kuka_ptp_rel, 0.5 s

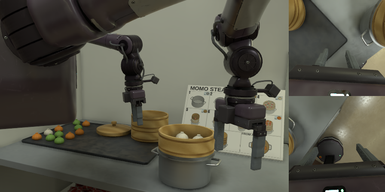R joints 113 39 -116 106 -75 14 154, 473 -176 183, 0 0 -100, 0 -100 0, 110. L joints 120 68 -126 124 -74 0 -41, 409 285 159, 11 -1 -99, -8 -100 0, 49. Torso joints 764. Base. Camera 61 -628 400, 37 92 -15, 93 -38 1

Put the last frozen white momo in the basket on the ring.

R: PTP_REL {A1 -0.03, A2 -0.05, A3 -0.02, A4 -0.11, A5 0.01, A6 0.02, A7 -0.06}
L: PTP_REL {A1 -2.41, A2 23.76, A3 -3.76, A4 0.07, A5 -2.63, A6 -9.23, A7 -26.03}
